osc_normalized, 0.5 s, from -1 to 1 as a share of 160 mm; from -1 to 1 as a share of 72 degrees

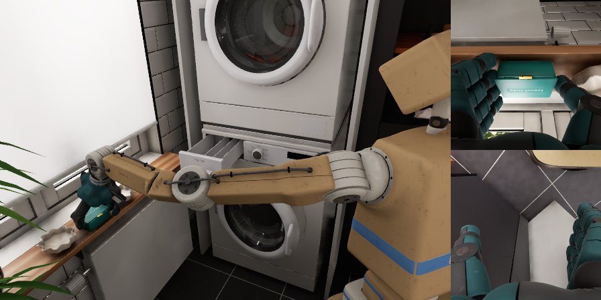R 372 -258 494, 0 0 -100, 0 100 0, 156, tips 0 -96 181, 43 93 184, 14 93 184, -14 93 184, -43 93 184. L 553 865 754, 31 30 -90, -71 71 -1, 92, tips 0 60 180, 43 -57 183, 14 -57 183, -14 -57 183, -43 -57 183. Camera -418 663 1424, 85 -25 -46, -31 -95 -5

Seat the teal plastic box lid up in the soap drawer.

[0.000, 0.000, 0.000, 0.000, 0.000, 0.000, -1.00, 0.000, 0.000, 0.000, 0.000, 0.000, 0.000, 0.000, 0.000, 0.000, 0.000, 0.000, 0.000, 0.000, 0.000, 0.000, -0.003, -0.118, 0.201, -0.002, 0.002, -0.008, 0.02, 0.000, 0.013, 0.005, 0.000, -0.007, 0.000, 0.000, -0.007, 0.000, 0.000, -0.010, -0.001, 0.000, -0.013, 0.003]
